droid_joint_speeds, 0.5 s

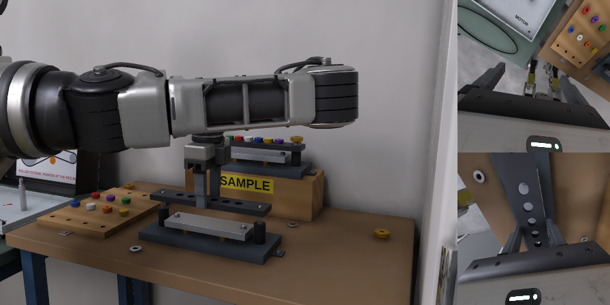R joints 106 79 -108 127 -89 86 -23, 335 -313 78, 0 0 -100, 94 -34 0, 48. L joints 121 46 -94 112 -63 98 -113, 368 168 244, 0 0 -100, 0 -100 0, 110. Torso joints 401. Base. Camera -471 -427 347, 97 9 -21, 9 -100 0

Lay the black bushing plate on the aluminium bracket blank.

[-0.06, 0.00, -0.03, 0.00, -0.06, -0.07, 0.00, 0.66, 0.00, 0.00, 0.00, 0.00, 0.00, 0.00, 0.00, 0.00, 0.000, 0.000, 0.000, 0.000]
